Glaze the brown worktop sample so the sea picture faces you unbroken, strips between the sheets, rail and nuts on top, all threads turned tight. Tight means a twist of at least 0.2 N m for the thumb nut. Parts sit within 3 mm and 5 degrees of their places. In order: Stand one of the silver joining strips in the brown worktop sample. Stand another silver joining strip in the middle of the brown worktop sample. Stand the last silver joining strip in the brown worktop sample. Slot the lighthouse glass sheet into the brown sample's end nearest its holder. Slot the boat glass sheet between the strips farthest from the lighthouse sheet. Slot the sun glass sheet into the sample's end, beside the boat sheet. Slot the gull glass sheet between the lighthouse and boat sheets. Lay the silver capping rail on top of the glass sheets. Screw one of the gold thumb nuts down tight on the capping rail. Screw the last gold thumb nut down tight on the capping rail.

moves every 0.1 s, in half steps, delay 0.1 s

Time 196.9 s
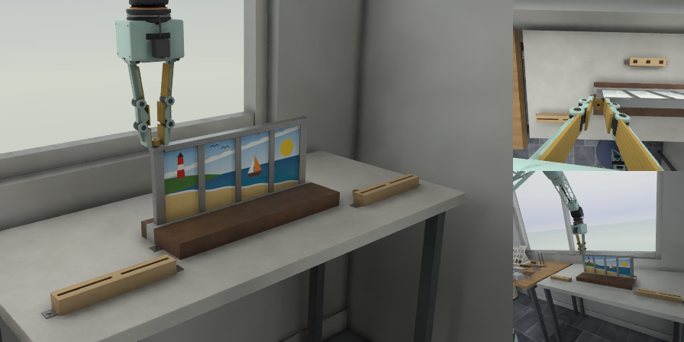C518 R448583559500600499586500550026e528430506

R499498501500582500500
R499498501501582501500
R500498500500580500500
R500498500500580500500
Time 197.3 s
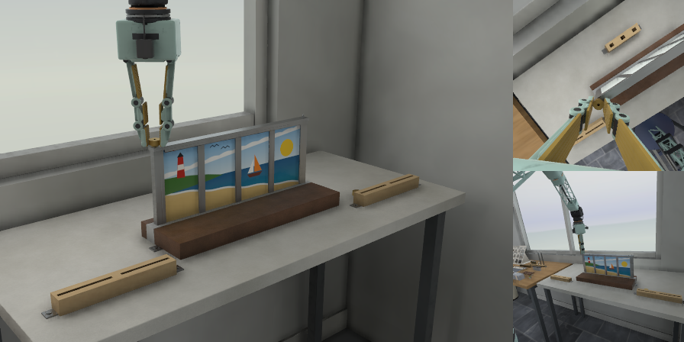C518 R448583559500600500600500491026e528430506

R500498500500580500500
R500498500500580500500
R500498500500580500500
R500498500500582500500
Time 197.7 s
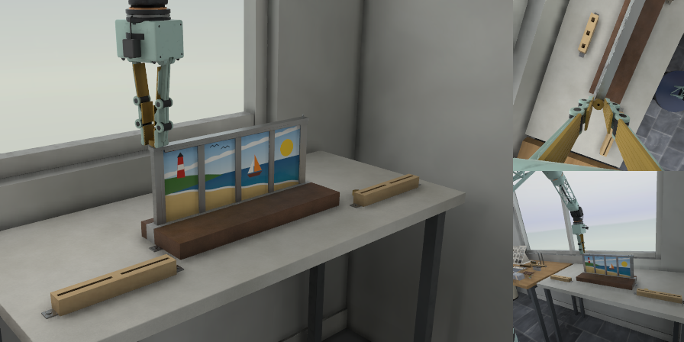C518 R448583559500600500577500436026e528430506

R500498500500582500500
R500498500500580500500
R500498500500580500500
R500498500500580500500
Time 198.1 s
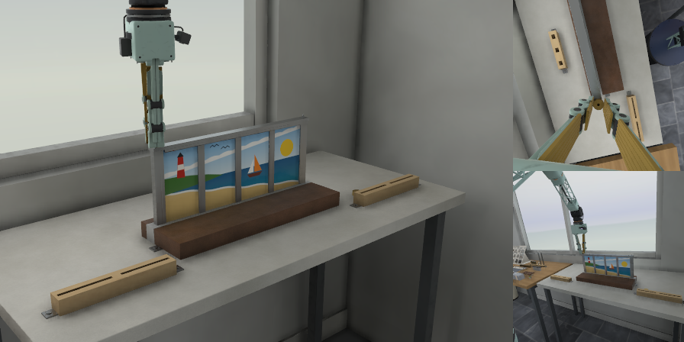C518 R448583559500600500527500404026e528430506

R500498500500578500500
R500498500500566500500
R500498500500548500511
R500498500500526500500
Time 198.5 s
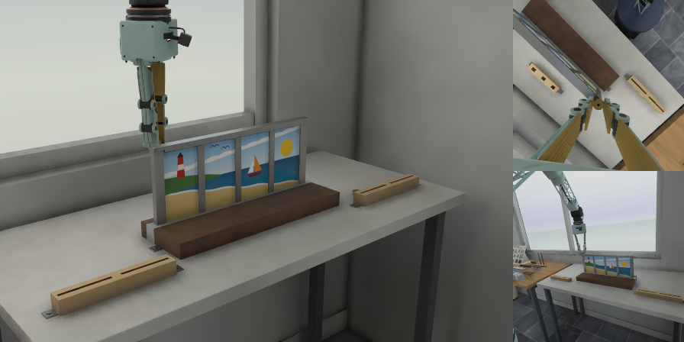C518 R448583559500600500474500403026e528430506

R500500500500506500500
R500500500500482500500
R500500500500462500500
R500500500500442500500
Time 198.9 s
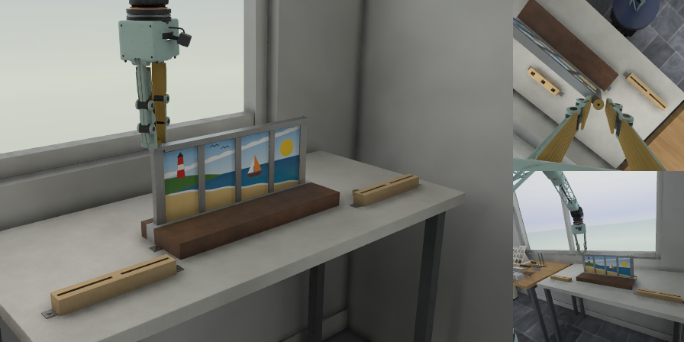C518 R448583559500600500476500403037e528430506

R500500500500426500500
R500502500500418500500
R500500500500420500500
R500500500500420500500
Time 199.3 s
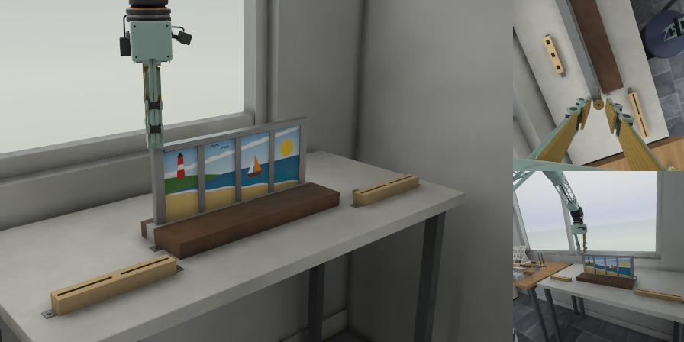C518 R448583559500600500530500405037e528430506

R500500500500420500500
R500500500500420500500
R500500500500420500500
R500500500500418500500
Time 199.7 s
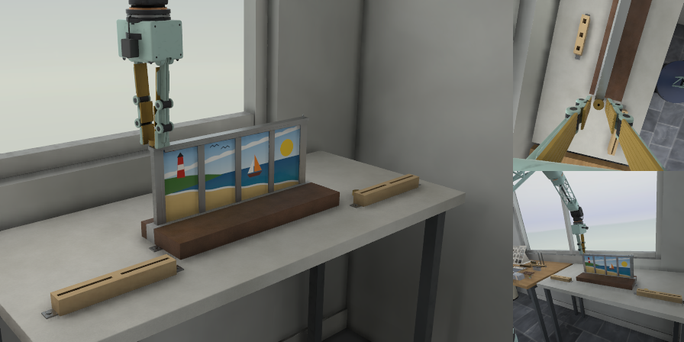C518 R448583559500600500579500439037e528430506

R500500500500418500500
R500500500500420500500
R500500500500420500500
R500500500500420500500
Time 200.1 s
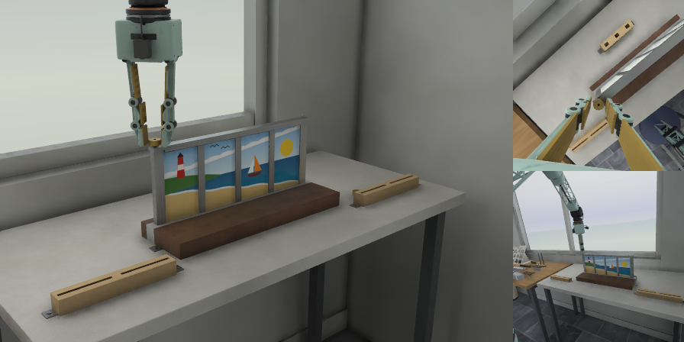C518 R448583559500600500600500495037e528430506

R500500500500420500500
R500500500500420500500
R500500500500420500500
R500500500500420500500
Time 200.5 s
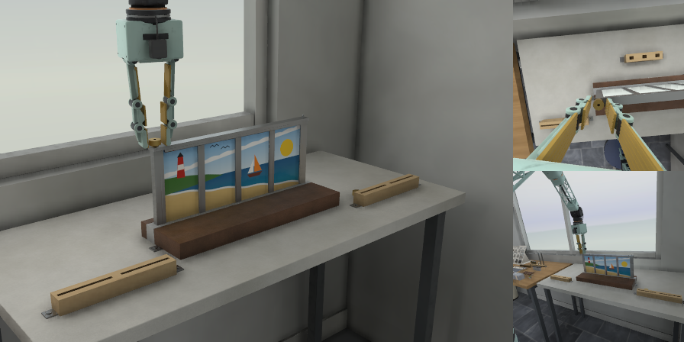C518 R448583559500600500585500553037e528430506

R500500500500418500500
R500500500500418500500
R500500500500420500500
R500500500500420500500
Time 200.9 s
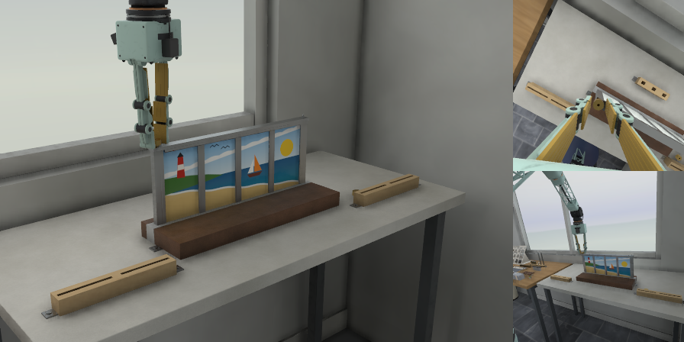C518 R448583559500600500538500592037e528430506

R500500500500420500500
R500500500500420500500
R500500500500420500500
R500500500500420500500
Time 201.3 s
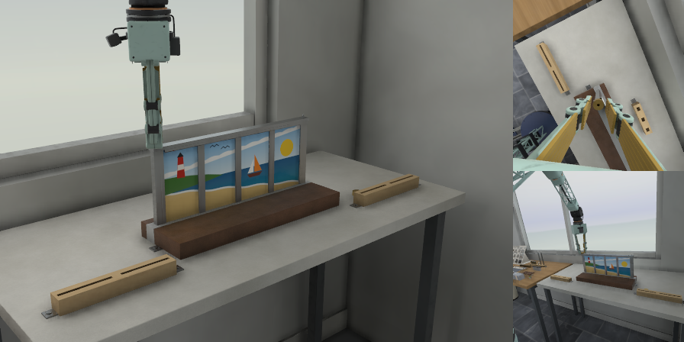C518 R448583559500600500479500598037e528430506

R500500500500420500500
R500500500500420500500
R500500500500420500500
R500500500500418500500
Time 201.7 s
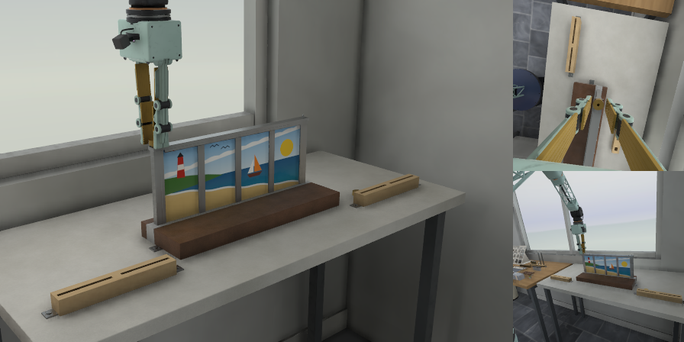C518 R448583559500600500427500568037e528430506

R500500500500418500500
R500500500500420500500
R500500500500424500500
R500498500500436500500
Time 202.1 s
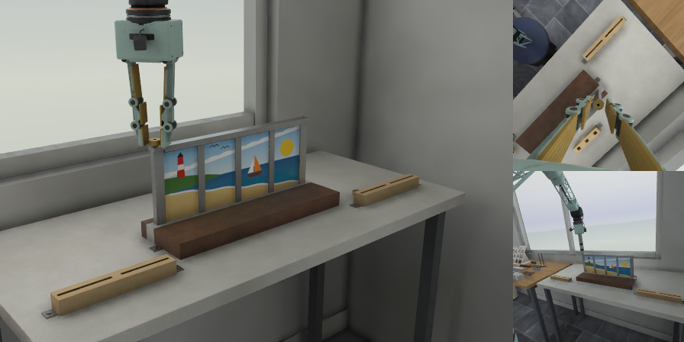C518 R448583559500600500401500514037e528430506

R500498500500452500484
R500500500500474500500
hold
hold
